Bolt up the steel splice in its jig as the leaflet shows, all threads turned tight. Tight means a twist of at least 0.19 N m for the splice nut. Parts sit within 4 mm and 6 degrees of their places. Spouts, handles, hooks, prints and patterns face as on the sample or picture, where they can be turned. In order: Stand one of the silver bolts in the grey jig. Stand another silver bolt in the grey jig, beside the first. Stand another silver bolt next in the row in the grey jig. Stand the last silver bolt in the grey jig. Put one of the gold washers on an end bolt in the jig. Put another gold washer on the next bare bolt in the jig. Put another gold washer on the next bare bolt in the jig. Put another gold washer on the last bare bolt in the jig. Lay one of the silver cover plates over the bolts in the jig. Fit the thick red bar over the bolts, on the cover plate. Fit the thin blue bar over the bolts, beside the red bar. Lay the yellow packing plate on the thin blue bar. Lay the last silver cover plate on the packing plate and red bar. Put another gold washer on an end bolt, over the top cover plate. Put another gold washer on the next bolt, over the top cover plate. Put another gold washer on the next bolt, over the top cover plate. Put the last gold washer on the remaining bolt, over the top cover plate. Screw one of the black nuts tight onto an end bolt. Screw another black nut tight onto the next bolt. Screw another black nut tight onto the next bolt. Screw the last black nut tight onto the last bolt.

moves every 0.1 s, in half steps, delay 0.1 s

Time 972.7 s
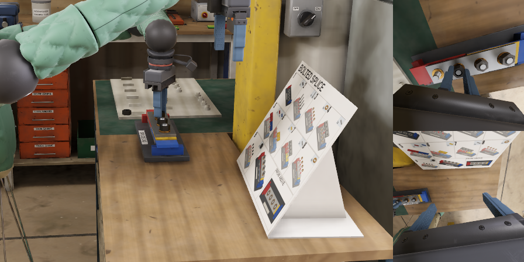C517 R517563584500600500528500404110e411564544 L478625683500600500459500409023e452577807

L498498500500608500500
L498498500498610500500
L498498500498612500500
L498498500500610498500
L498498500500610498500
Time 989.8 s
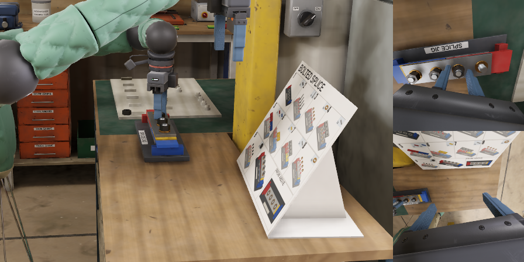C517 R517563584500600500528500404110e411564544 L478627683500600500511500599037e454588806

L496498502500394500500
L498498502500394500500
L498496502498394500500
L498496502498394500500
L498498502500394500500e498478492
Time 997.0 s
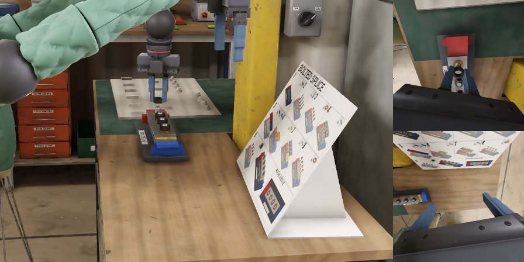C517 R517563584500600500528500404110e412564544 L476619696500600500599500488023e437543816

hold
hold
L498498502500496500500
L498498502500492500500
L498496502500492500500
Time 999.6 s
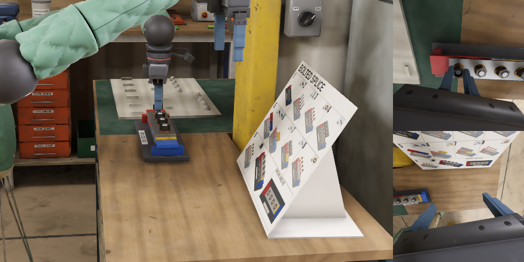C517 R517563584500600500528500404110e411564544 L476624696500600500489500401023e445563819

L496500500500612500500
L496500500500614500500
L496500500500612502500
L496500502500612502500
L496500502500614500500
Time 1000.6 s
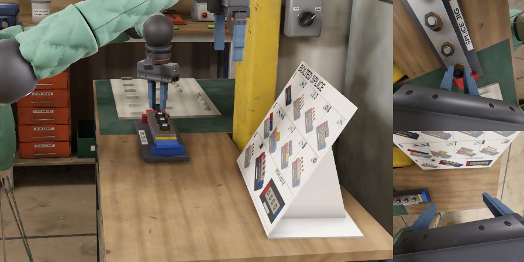C517 R517563584500600500528500404110e411564544 L475624696500600500417500556023e449581819

L498498502500612500500
L498498502500614500500
L498498504500614498500
L498498504500612498500
L500498502500616500500
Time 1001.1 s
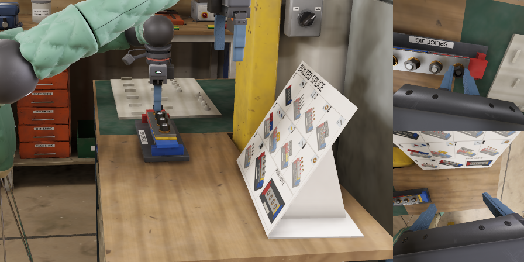C517 R517563584500600500528500404110e411564544 L475624696500600500502500600023e451588819

L500498502500616500500
L500498502500612498500e504518494
L500498502498604498500
L500498502500568500500
hold
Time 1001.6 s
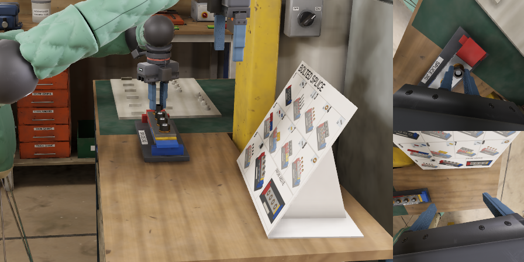C517 R517563584500600500528500404110e411564544 L475625697500600500584500554023e451593818

L498498500500504498500
hold
L498498500498500500513
hold
hold
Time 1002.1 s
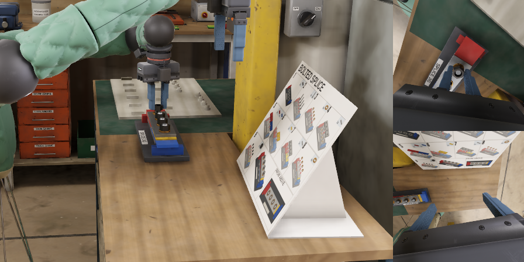C517 R517563585500600500528500404110e411564544 L476625696499600500587501550036e451593818

L498496502500500498500
L496496502500492498500
L496498502500456500500
L498498502500414500500
L498496500500394500500
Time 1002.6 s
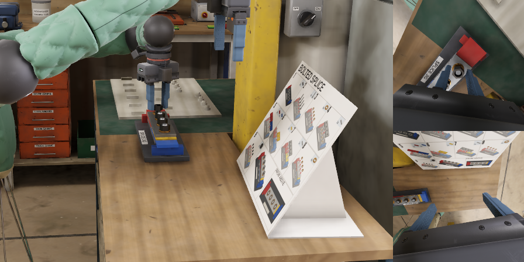C517 R517563584500600500528500404110e411564544 L476625696500600500575500566036e451593818

L498496500500390500500
L498496500500388500500
L498496502500388500500
L498496502500390500500
L498496502500390500500
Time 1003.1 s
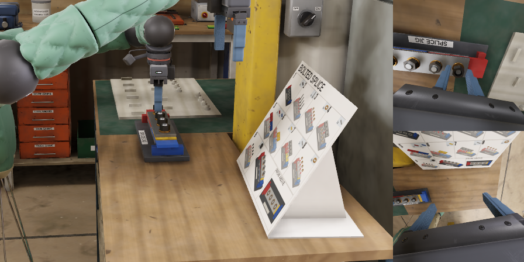C517 R517563584500600500528500404110e411564544 L476625696500600500483500599036e451588819

L496498500500392500500
L496498500500388498500
L498496502500390498500e498476494
L498496502500390500500
L498498502500388500500
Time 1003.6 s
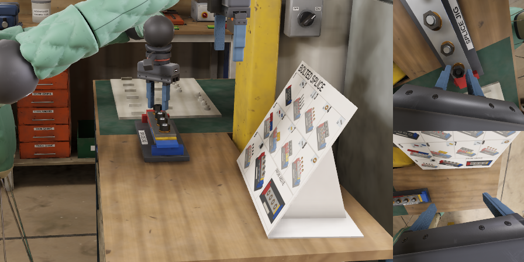C517 R517563584500600500528500404110e411564544 L476624696500600500408500539036e449582819

L498498502500390500500
L498496500500392500500
L496496502500388500500e496472492
L496496500500390498500
L498496502500388498500
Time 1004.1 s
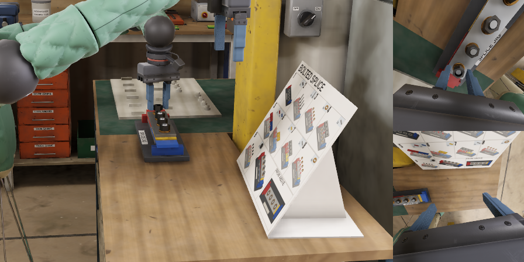C517 R517563584500600500528500404110e411564544 L476625696499600500418500443036e448574819

L498496500500388500500
L498496502500390500500
L498498500500390500500
L498496502500390500500e492464488
L498496502500390498500
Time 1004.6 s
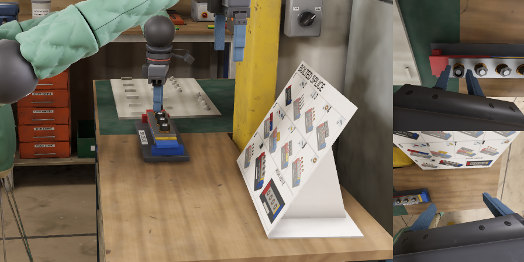C517 R517563584500600500528500404110e411564544 L476625696499600500504500400036e445565819

L496496502500388498500
L496498500500388500500
L498498500500398500500
L498496500500434500500
L498496502500476500500
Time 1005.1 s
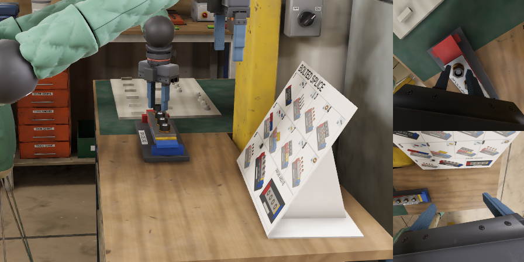C517 R517563584500600500528500404110e411564544 L476625696500600500584500445036e441553817

hold
L498498502500500500464
hold
hold
hold
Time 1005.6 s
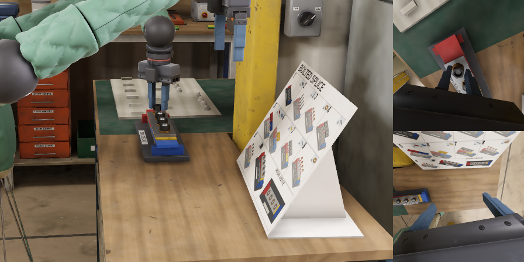C517 R517563585500600500528500404110e411564544 L476625696500600500586500450023e441552817

hold
hold
L498496500500508500500
L498496500500546500500
L498496500500586500500
L498496502498608500500
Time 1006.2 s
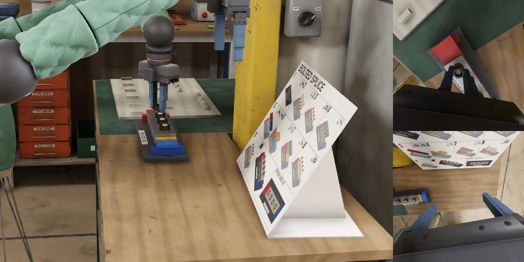C517 R517563584500600500528500404110e411564544 L476625696500600500574501433023e441553817

L498496502498612500500
L498496500500612500500
L498496500500610500500
L498496500498608500500e516542494
L498496502498608500500
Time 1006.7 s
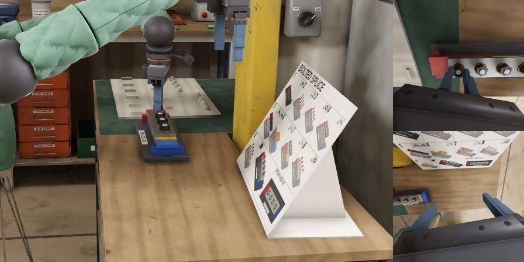C517 R517563584500600500528500404110e411564544 L476625696499600500483500401023e445565819

L498496502500612498500
L498496502500610498500
L498496502500610500500
L498496502500610500500
L498496502500610500500
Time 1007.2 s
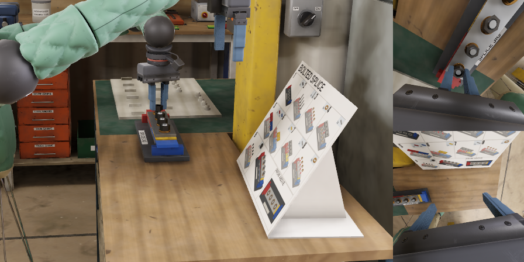C517 R517563584500600500528500404110e411564544 L476625696500600500408500461023e448574819

L498496502500612500500
L498496502500610500500e508528494
L498496502500612500500
L498496502500612500500
L498496502500612500500
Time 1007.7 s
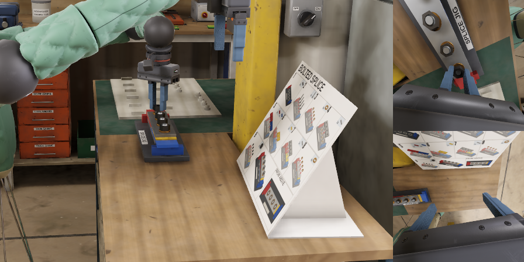C517 R517563584500600500528500404110e411564544 L476625696500600501419499558023e449582819

L498496502498610500500
L498496502498610500500
L498496502500610500500
L498496500500610500500
L498496500500610500500
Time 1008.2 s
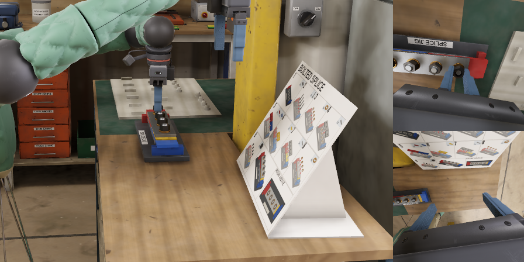C517 R517563584500600500528500404110e411564544 L476625696500600500505500600023e451589819

L498496500498612500500e506518488
L498496500498610500500
L498496500500602500500
L498496500500566500500
hold
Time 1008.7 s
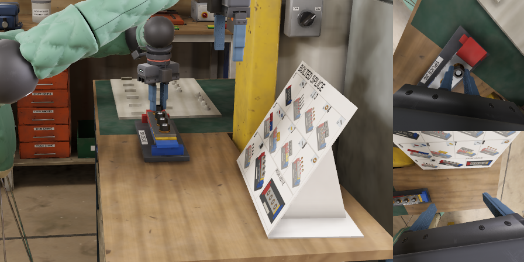C517 R517563585500600500528500404110e411564544 L476625696500600500585500553023e452593818

hold
hold
L498496500498500500513
hold
hold
hold
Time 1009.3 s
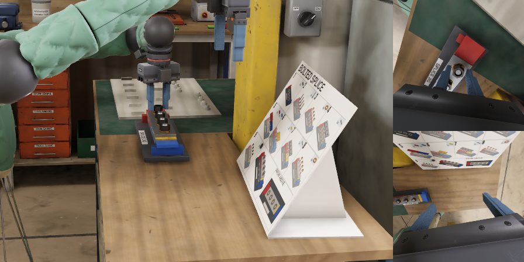C517 R517563584500600500528500404110e411564544 L476625696500600500587500549036e452594818

L496498502500476500500
L496498502500434500500
L498496502500402500500
L498496500500390500500
L498496500500390500500
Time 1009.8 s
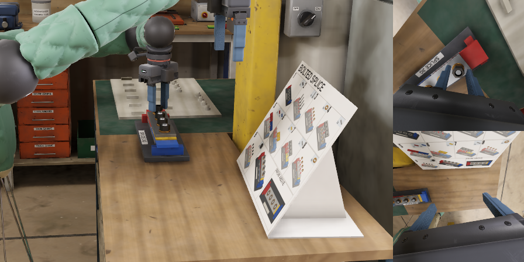C517 R517563584500600500528500404110e411564544 L476625696500600500560500580036e451592818

L496496502500390500500
L496498502500392500500
L498498502500392500500
L498496500500388500500
L498496502500388500500
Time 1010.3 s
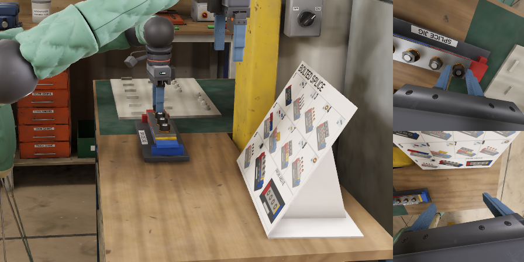C517 R517563584500600500528500404110e411564544 L476625696500600500465500594036e450587819

L496498502500392500500e498476494
L498496502500390500500
L498494500500392500500
L498498502500390500500
L498496502500388498500
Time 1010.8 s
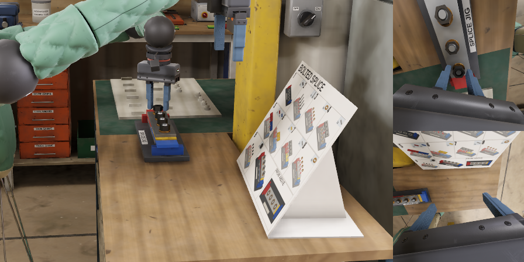C517 R517563584500600500528500404110e411564544 L476625696499600500402499521036e449580819

L498496502500388500500
L496496500500390500500
L496496500500390500500
L498498502500388500500
L498498502500390500500e494468490
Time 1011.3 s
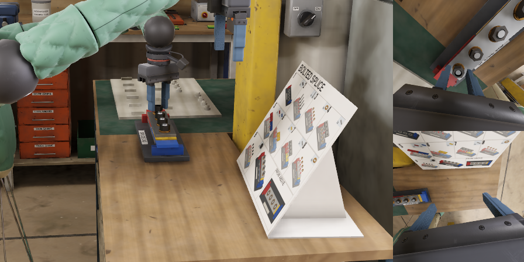C517 R517563584500600500528500404110e411564544 L476625696500600500431500428036e447572819

L498496502500390500500
L496496500500390500500
L496496502500390500500
L498496502500388500500
L498496502500388500500
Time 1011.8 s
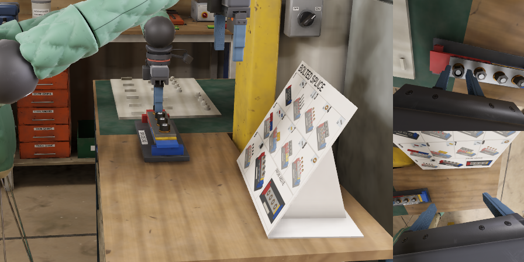C517 R517563584500600500528500404110e411564544 L476625696500600500524500403036e444562819

L498496500502390500500
L498498500500414500500
L498496500500456500500
hold
hold
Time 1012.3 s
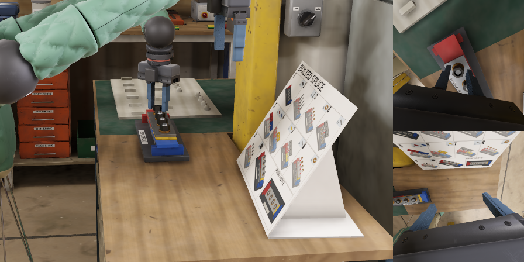C517 R517563584500600500528500404110e411564544 L476625696500600500586500449036e441554817

L496498502500500498464
hold
L496496502500500500500
hold
hold
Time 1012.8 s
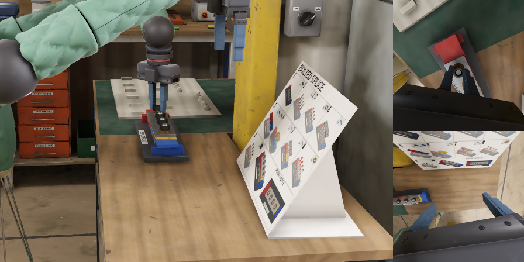C517 R517563584500600500528500404110e411564544 L476625696500600500587500450023e441553817

hold
L498496502500524500500
L498496502500568500500
L498498502500600500500
L498498502500610500500
L498498502500612500500
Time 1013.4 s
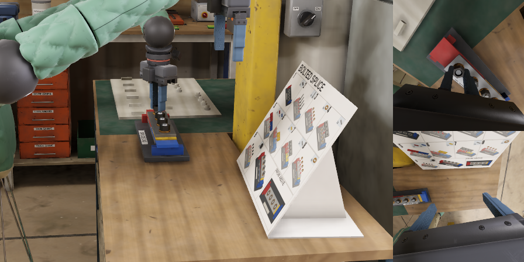C517 R517563584500600500528500404110e411564544 L476625696500600500559500419023e443559818

L498498502500610500500
L498498502500610500500e516540492
L498498500500608500500
L498498500500610500500
L498496500500612500500
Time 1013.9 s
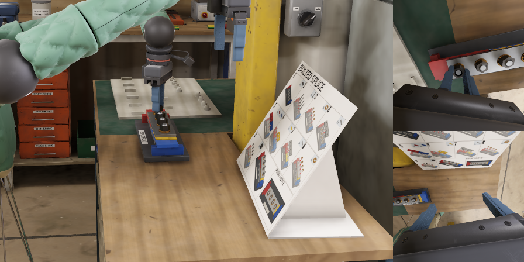C517 R517563584500600500528500404110e411564544 L476625696499600500464500407023e446569819

L498498502500610500500
L498498502500610498500
L498498500500612498500
L498498500500610500500
L498498500500608500500
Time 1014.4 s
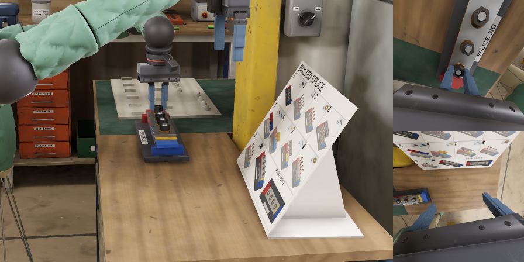C517 R517563584500600500528500404110e411564544 L476625696500600500402500482023e449578819

L498498500498612500500e508528492
L498498500498610500500
L498498500500610500500
L498498500500610500500
L498498500498612500500
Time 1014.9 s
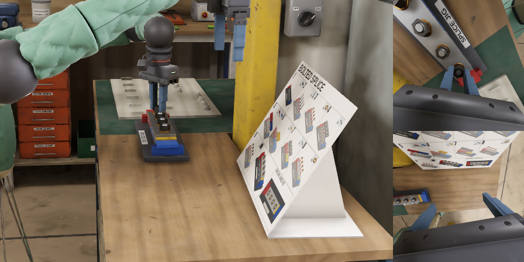C517 R517563584500600500528500404110e411564544 L476625696500600501431499573023e450584819

L498498500498612500500
L498498500498612500500
L498496500498610500500
L498496500498612500500
L498498500498612500500
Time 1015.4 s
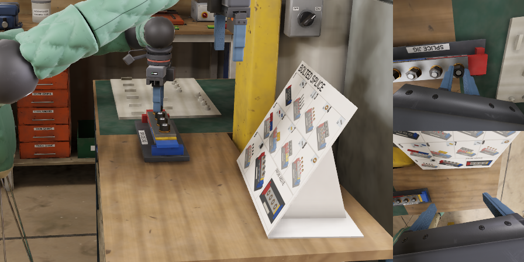C517 R517563584500600500528500404110e411564544 L476625696500600500525500597023e451591818

L498498502498610500500
L498498502498586500500
L498496502500544500500
hold
hold
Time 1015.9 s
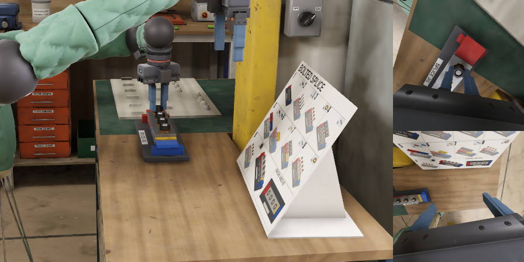C517 R517563584500600500528500404110e411564544 L476626696500600500587500550023e452595817

L498496502500498500513
hold
hold
hold
L496498500498492500500
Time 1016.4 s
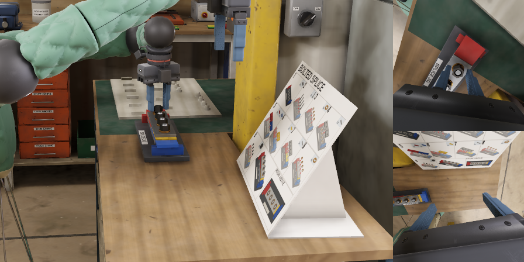C517 R517563585500600500528500404110e411564544 L476625696500600500587500550036e452595818

L496498500500456500500
L498498502500416500500
L498496500500394498500e500480494
L496496502500388500500
L496496502500388500500
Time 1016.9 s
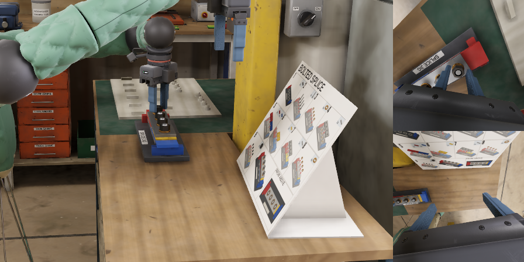C517 R517563584500600500528500404110e411564544 L476626696500600500552500585036e451592818

L498498502500392500500
L498498500500390500500
L498496500500390500500
L498496502500388498500
L496496502500392498500
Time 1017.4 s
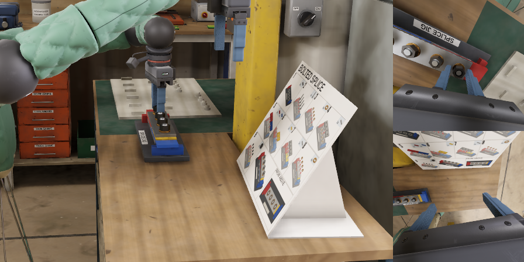C517 R517563584500600500528500404110e411564544 L476626696500600500454500589036e450587818

L496496502500390500500
L498496500498388500500e498476494
L498498502500390500500
L496498502500390500500
L498496502500390498500
